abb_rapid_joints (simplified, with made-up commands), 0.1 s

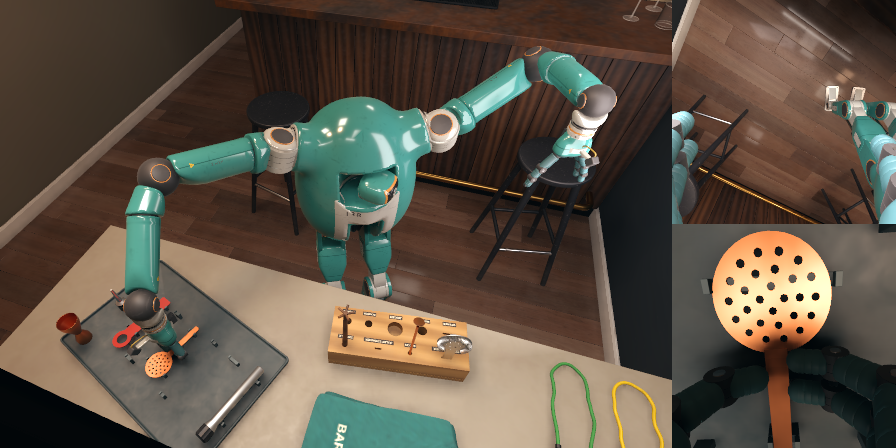R joints 93 91 -122 76 -61 56 -51, 402 -595 14, 1 0 -100, -74 -67 -1, 12, tips 0 -19 130, 12 10 131, -12 10 131. L joints 69 126 -45 112 -58 100 -77, 259 479 309, 0 0 -100, 0 -100 0, 126, tips 0 75 145, 12 -74 147, -12 -74 147. Torso joints 484. Base. Camera 929 -244 1048, -64 12 -76, 19 98 -1
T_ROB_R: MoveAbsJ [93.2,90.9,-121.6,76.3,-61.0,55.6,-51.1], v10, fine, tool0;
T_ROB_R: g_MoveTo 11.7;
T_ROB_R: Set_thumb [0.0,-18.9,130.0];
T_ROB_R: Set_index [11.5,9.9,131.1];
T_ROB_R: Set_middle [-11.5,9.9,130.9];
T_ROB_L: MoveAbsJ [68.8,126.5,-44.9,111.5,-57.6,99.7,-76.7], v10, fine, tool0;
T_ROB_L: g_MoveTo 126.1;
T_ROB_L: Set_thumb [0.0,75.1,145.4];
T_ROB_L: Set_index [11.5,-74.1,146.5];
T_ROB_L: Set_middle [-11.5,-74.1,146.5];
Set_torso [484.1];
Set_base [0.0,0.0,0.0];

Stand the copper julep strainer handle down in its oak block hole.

T_ROB_R: g_MoveTo 0.0;
T_ROB_R: Set_thumb [0.0,-8.9,125.0];
T_ROB_R: Set_index [11.5,3.9,127.1];
T_ROB_R: Set_middle [-11.5,3.9,126.9];
Set_base [0.0,-0.1,0.0];
